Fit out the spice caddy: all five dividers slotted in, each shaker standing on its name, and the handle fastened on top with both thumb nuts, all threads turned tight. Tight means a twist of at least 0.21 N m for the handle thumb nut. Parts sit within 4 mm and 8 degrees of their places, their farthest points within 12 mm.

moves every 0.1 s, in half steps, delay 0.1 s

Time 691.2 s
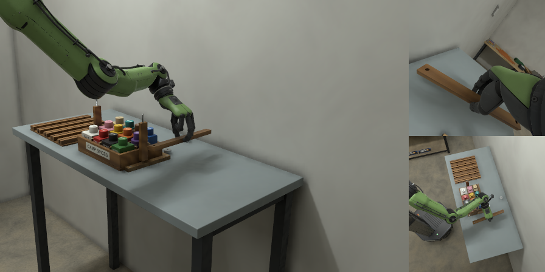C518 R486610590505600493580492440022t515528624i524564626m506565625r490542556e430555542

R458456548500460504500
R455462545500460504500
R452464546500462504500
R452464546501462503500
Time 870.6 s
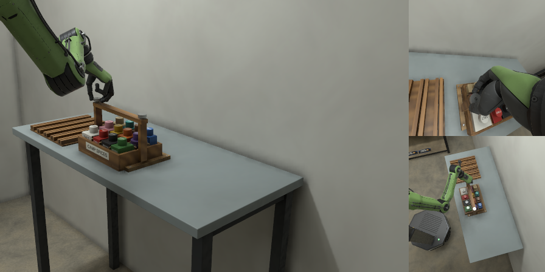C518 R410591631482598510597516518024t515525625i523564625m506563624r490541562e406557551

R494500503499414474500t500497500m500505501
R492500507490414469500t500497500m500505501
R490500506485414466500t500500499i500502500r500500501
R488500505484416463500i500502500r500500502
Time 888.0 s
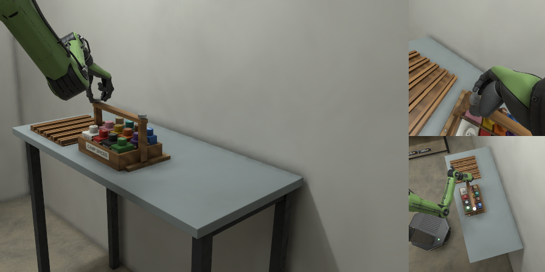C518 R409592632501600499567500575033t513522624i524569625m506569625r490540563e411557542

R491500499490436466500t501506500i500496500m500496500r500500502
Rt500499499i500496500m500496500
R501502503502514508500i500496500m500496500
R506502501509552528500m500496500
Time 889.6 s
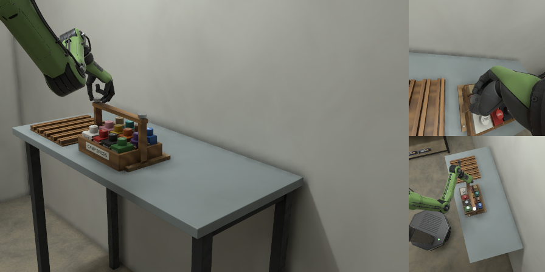C518 R410591632483598511597514522027t515524625i523564625m507567625r490540563e407557549

R493500505495428476500t499499499
R493500505490426473500i500502500r500500501
R491500504488428470500t501500500r500500502
R492502502487428467500t501501500i501502500
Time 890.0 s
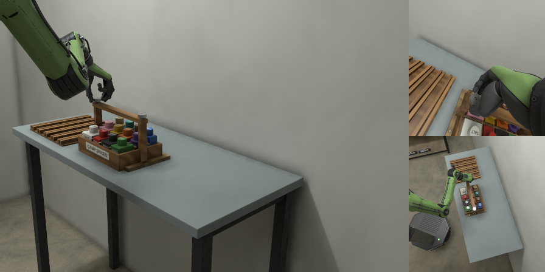C518 R409591632496600502575502566032t514522624i523568626m507570625r490540563e410557543

R492500502490444473500m499500500r500500502
R495500501495472485500
hold
R499502502500500500500
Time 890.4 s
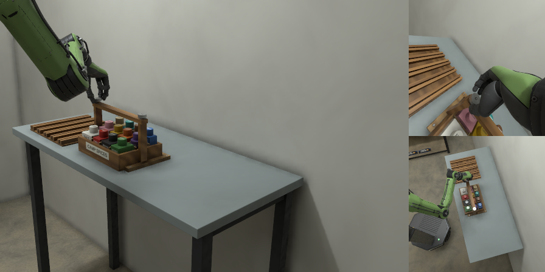C518 R409591632514599497545497589032t514523624i524570626m506570625r490540566e411558541

hold
R498500499t501505500i500494500m500495500
R498498499t501500500
R498498499i500494500m500495500
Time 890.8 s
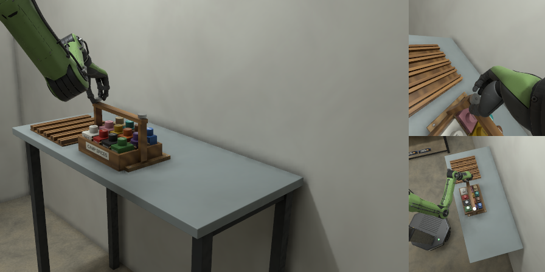C518 R409592632514599497545497589031t515523624i524569626m506569625r490540566e411558541

Ri500494500m500495500
Rt500499500i500494500m500495500
Ri500494500m500495500
Rt500501500i499498499m500499500
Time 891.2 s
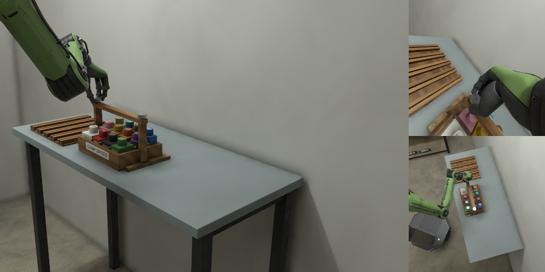C518 R409591632513599497545497589024t515523624i524561626m506563625r490540566e411558541

Rt501511498i498494498m500496498r500500499
Rt502525493i497488495m500490495r500500497
R499498497501506503500t504537486i497481492m499483491
R501498498502516508500t502529490i497484493m499486493r500500497
R503498499505524512500t501524492i497486494m499488494r500500497
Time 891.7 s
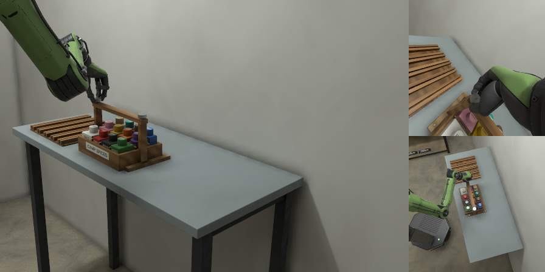C518 R409592632513599497546497589018t516527624i524559625m506561625r490541564e411558541

R503498499506528513500
R504498498506528513500t503528490i497485494m500486494r500500497
R505498496506528513500t503524492i498487495m500488495r500501497
R505498496506528513500t504528490i498485494m500486494
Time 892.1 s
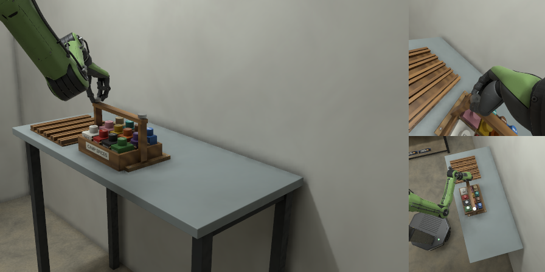C518 R409592632503600499562499579018t514527624i523559625m505561625r490541561e411557542

R504498498505528512500t504531487i497483492m499485492r500501497
R502498497505528512500t504535485i496481492m499483492
R502498497505528512500i496482492r500501498
R503498495505530512500
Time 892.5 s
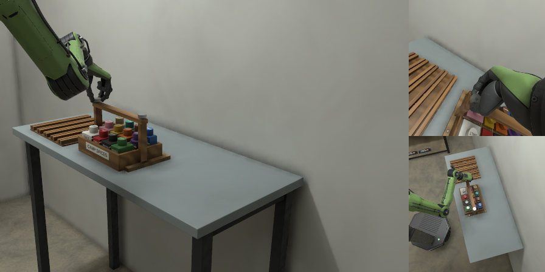C518 R409592632495600503576502565017t515527624i524558625m505561624r490542557e410557543

R503498495505528512500r500501499
R502498497503528511500
R500498496501528510500
R500498496501528510500
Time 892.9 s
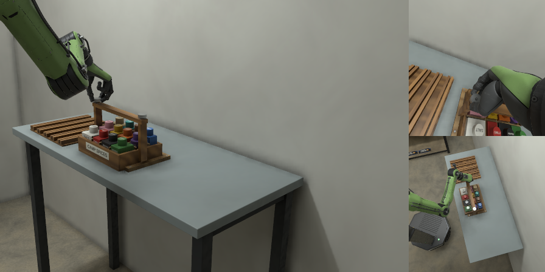C518 R409592632489599507587506549017t515527624i525558625m505560624r490543556e410557544

R500498496501528510500
R500498496500522507500t506536484m500484493
R499500497500512504500
Ri496486493
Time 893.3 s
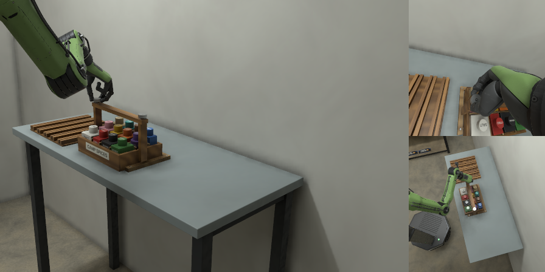C518 R409591632485598511594511532017t512526624i524556624m505560624r490543556e409557546

Rt509537484
hold
Rt505520494i499493497m501492497
Rt499500500i501500500m500500501
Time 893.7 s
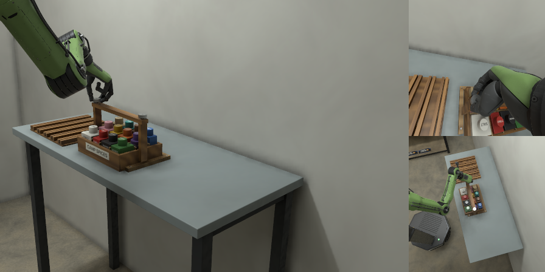C518 R409592632484598511594512531017t512526624i523556624m504560624r490543556e408557547

Rt499499500i501501500m500502500
Rt499498500i500503500m499503500
Rt500498499i500504500m499504500
Rt501496499i501511500m500509501r500499502
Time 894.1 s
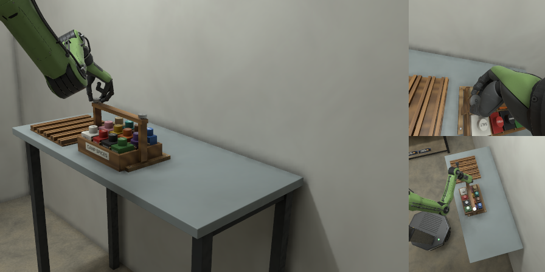C518 R410591631484598511595512530022t512522625i524557624m505561624r490543556e408557547

Rt502498500i500511501m501511502r500498506
Rt502501501m501512502r500497507
Rt502503501m502509502r500498506
Rt501503500m501500500r500500505
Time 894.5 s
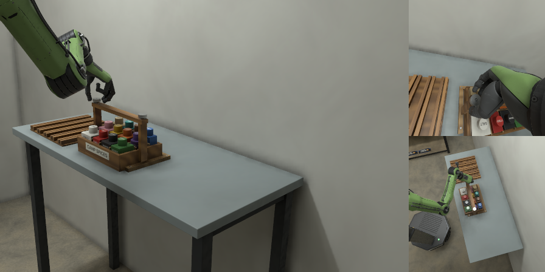C518 R409591631484598511595512530036t513520624i524569625m505572625r490541561e408557547

Rt501502500i500501500m501496500
R500498500
Rr500500501
R499498502499484495500
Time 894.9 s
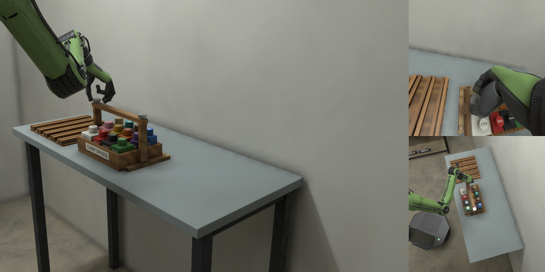C518 R409592631484598511594512530033t514523625i524570625m506571625r490541565e408557547

R498498503496456486500
R496500502494434478500
R495500501491426472500t500501500
R494500503488426470500
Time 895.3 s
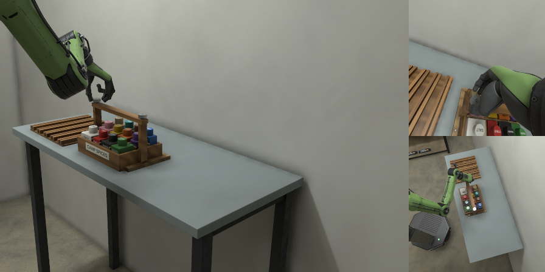C518 R409591632490599505584505554033t515522625i524570625m506570625r490540566e410557544

R492500502487426467500
R494500503488442472500t499502499
R496500502495470485500t499503499
hold
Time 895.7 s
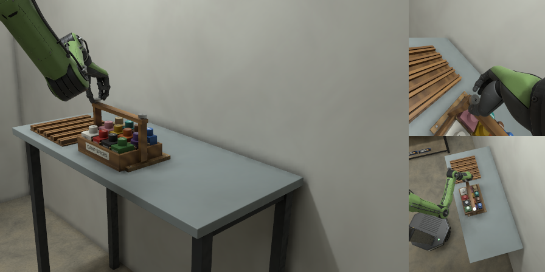C518 R409591632512599497549497587033t515522625i524570625m506570625r490540566e411557541

R498502499500498500500
hold
Rt500504499
R500500500t500501500i500495500m500495500
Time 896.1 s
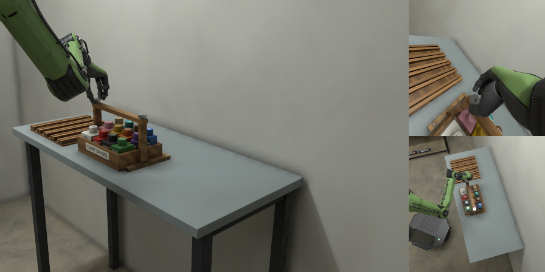C518 R409591632514599497545497589033t515523624i524570625m506570625r490540566e411558541

R499500497t500499500
R498500496i500495500m500495500
R499500497i500495500m500495500
Ri500495500m500495500
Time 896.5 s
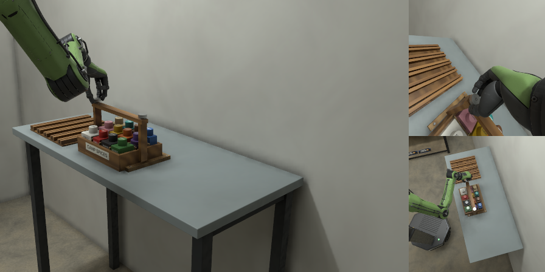C518 R408591631514599497545497589028t515522624i524565625m506565625r490540566e411558540

Ri500495500m500495500
Ri500495500
Ri500495500m500500499
Rt500504499i499498499m500497498
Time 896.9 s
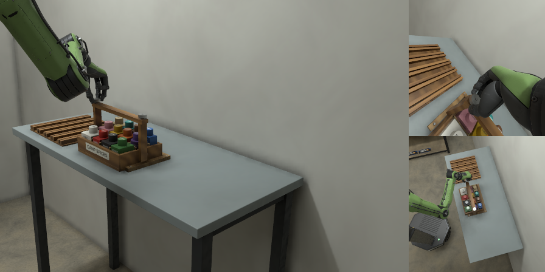C518 R409591631514599497545497589024t515522624i524560626m506562626r490540566e411558540

Rt501517496i498493497m500491496r500500498
R499500497501506503500t503530491i497487494m499485494r500500497
R501500498502516508500t503530490i497485494m499485493
R502498497505524512500t503526492i498486495m499485494r500500497
R504498498506528513500t503529490i497485494m499483492r500500497
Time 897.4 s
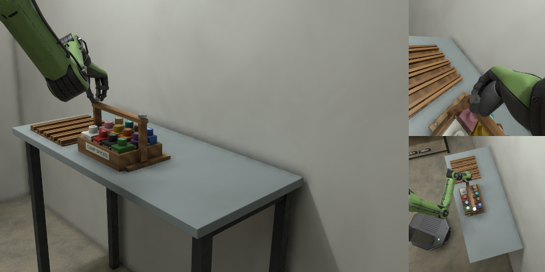C518 R408591631511599497549497587019t515526624i524559625m506561625r490540563e411558541

R504500498506528513500t505532488i497484493m499481491
R502500497506528513500t506536485i496483492m498479489r500501497
R502500497505528512500t507536485
R503500495505530512500t508536485r500501497
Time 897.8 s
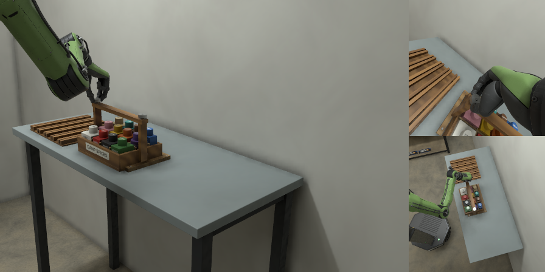C518 R409591631501600500565499576018t512526624i524557625m510561625r490541560e411557541

R503500495505530512500t509536485r500501497
R503500495505530512500
R500500496505528512500
R500500496503528511500
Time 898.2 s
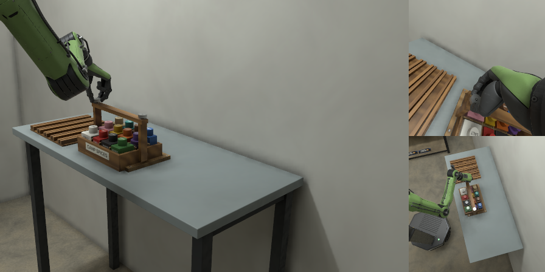C518 R409591631493600504579503561018t513526624i524557625m508561625r490542556e411557542

R500500496503528511500t509537484i497484493r500501499
R500500496501530510500
R500500496501530510500
R499500497501530510500t511537484
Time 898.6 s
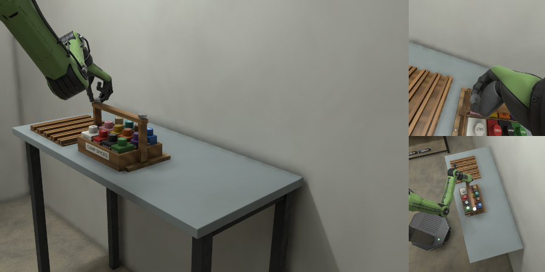C518 R409592631488599508589508545018t512526624i525557625m508560624r490543555e410557544

R499500497500524507500
hold
Rt515538483
R497500498499502502500
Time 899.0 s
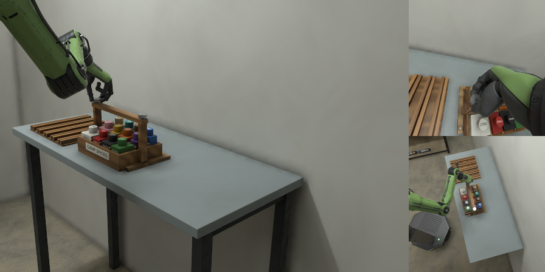C518 R410591631485598511594511531017t510526624i526556624m508560624r490543555e409557546

hold
Rt510522494i497492497m498489496
Rt501502500i500499500m500499500
Rt500499500i500501500m500501500
Rt500497500i500502500m501502500
R497500498t500497499i500503499m500503500
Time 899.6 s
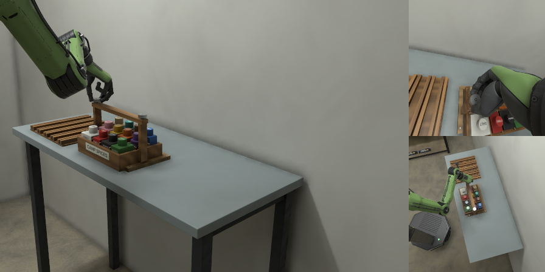C518 R410591631484598510594512531021t509524624i527558625m508561624r490543555e408557546

Rt502495499i500509499m500507500r500499502
Rt503498500i500512500m500509501r500498506
Rt504501501i498511501m499510501r500497507
Rt503503501i498505501m499508502r500498507
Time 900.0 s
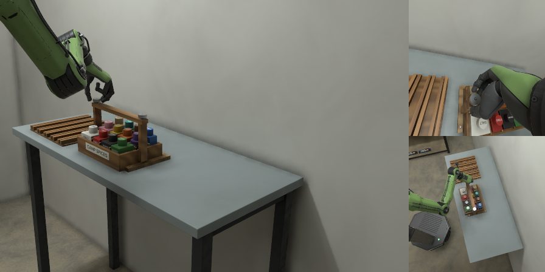C518 R409591631484598510595512530033t511520623i526568625m508568624r490542559e408557546

Rt503502501m498501501r500499505
Rt502501500i499499500m499498500
Rt501501500r500500502
hold
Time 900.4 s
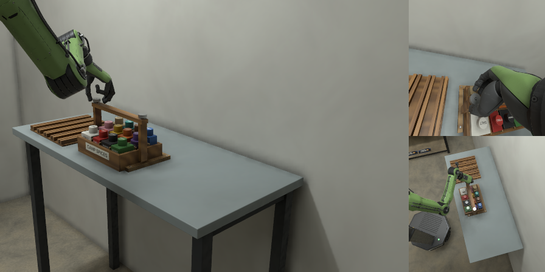C518 R409591631484598510594512530033t515523624i524571625m506571625r490540565e408557546

Rm500499500
R500500500500498500500
R499500502500474493500
R496500502498446483500
R496498502494428475500
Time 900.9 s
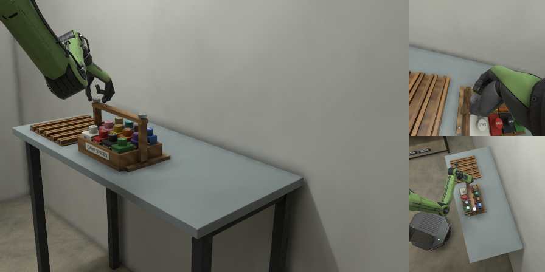C518 R409591631486599508591509541032t515523624i524570625m506570625r490540566e409557546

R494498503489426471500
R494500503487426467500
R491500504487428467500
R492500502491452476500
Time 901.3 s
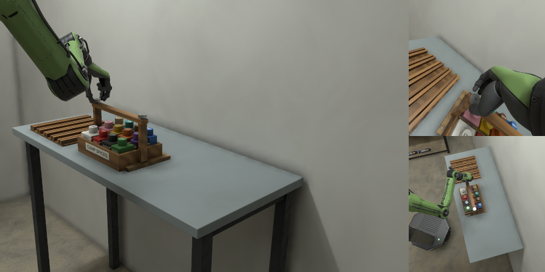C518 R409591631506600498558498581032t515523624i524570625m506570625r490540566e411557541

R496502500496480491500
hold
R500500500500500500500
R500500500
Rt500503500i500497500m500497500
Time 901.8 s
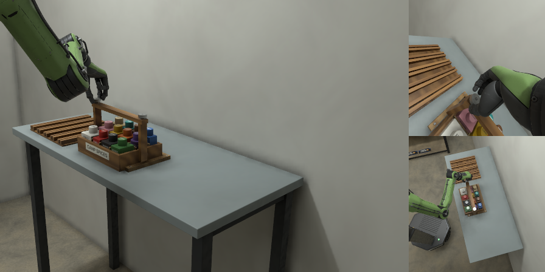C518 R408591631513599497545497589033t515523624i524570625m506570625r490540566e411558540

Rt500505500i500495500m500495500
Rt500501500m500495500
R500498500t500499500i500495500m500495500
Ri500495500m500495500
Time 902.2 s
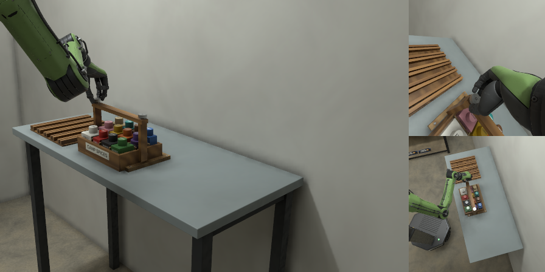C518 R408591631513599497545497589027t515524625i524566625m506565625r490540566e411558540

Ri500495500m500495500
Ri500495500m500495500
Ri500495500m500499500
Rt500502500i499499500m500499500
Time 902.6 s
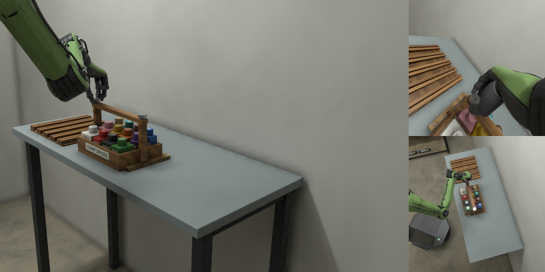C518 R409591631513599497545497589023t515523625i524561626m506561626r490540566e411558540

Rt501516497i498494498m500493497r500500499
Rt503529491i497488495m499487494r500500497
Rt503529490i498486494m499486493
Rt503529490i498485494m499485493r500500497
Rr500500497
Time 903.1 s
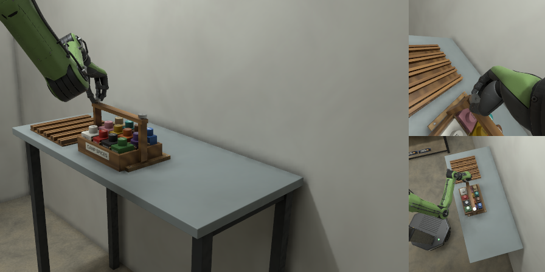C518 R408591631513599497545497589019t514526624i524560625m506560625r490540563e411558540

Rt504529490i497484494m499485493
Rt504530489r500500497
Rm499484493r500501497
Rt505531488
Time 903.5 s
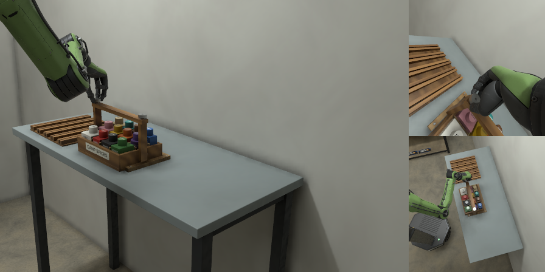C518 R409591631513599497545497589018t514526624i525559625m505559625r490540560e411558540

Rt505532488i496483493m500484492r500501498
R498500499500502500500t505533487r500501498
R500500500501510505500t505534487i496482493
R501500498504520509500t505534486m500483491r500501499
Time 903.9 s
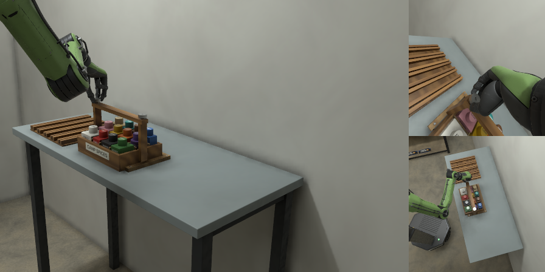C518 R409591631513599497546497589018t514526624i525559625m505559626r490542557e411558540

R503500499505526512500t506538484i495480492m500481490r500502499
R503500499505528515500t508538483i495480491
R501500498505530515500
R504500498506530513500t511539483i497481491
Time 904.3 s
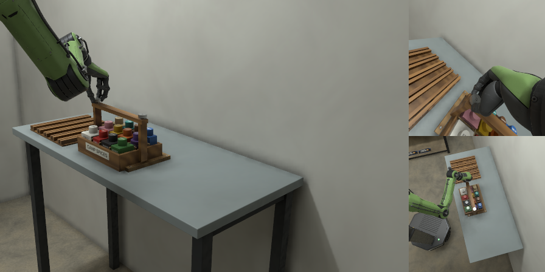C518 R408591631504600499561499579018t510526624i524558625m504560625r490544556e411557541

R504500498505528512500
R504498498505528512500
R503498499505528512500
R503498499505530512500
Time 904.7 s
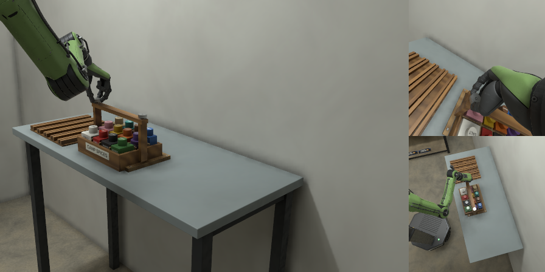C518 R409591631495600503576502565016t512528624i526558625m503559625r490544556e411557542

R503498499505528512500
R503498499503528511500t511537484i494481491m502480489
R503500499503528511500
R501500498501528510500
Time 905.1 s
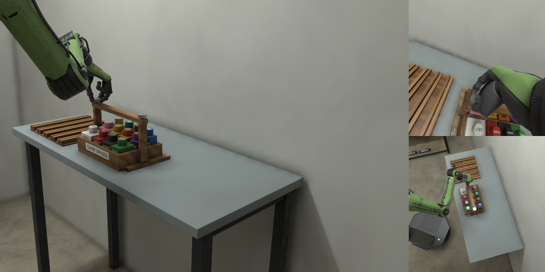C518 R409591631489599507587506549016t510528624i524557625m503559625r490544556e410557543

R502500497499528509500
R502500497499528509500t514538483
R500500496499520506500
hold
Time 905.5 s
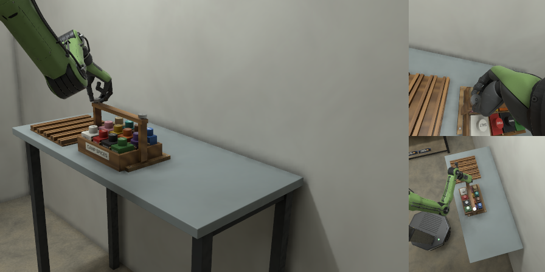C518 R409591631485598511594511533016t508527624i523557625m504559625r490544556e409557546

Rt517539483m501480490
hold
Rt515533488i497485494m501484492
Rt506513498i499494498m499493498
Rt498500499i500499499m498501500
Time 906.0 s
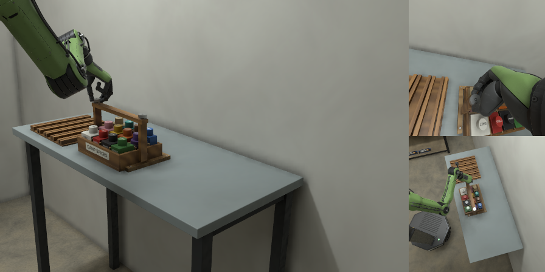C518 R410591631485598510594512531017t510526624i523558625m506558625r490544556e409557546

Rt497499499i500500499m498503500
Rt498498499i500502499m499505500
Rt499497500i500503500m499505501
Rt503495500i500510500m500510501r500498504
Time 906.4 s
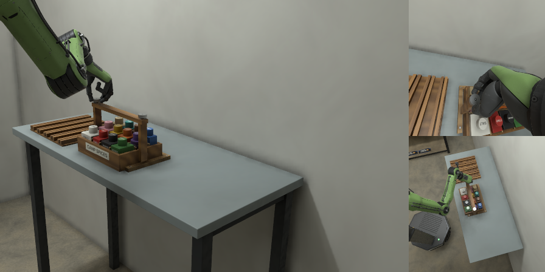C518 R409591631484598510595512530022t508524623i524561625m504561624r490544556e408557546

Rt505498501i500511500m501511501r500497506
Rt506500500i500507500m502511500r500498507
Rt504502501m502509501r500499506
Rt503502500i500499500m502506501r500499504
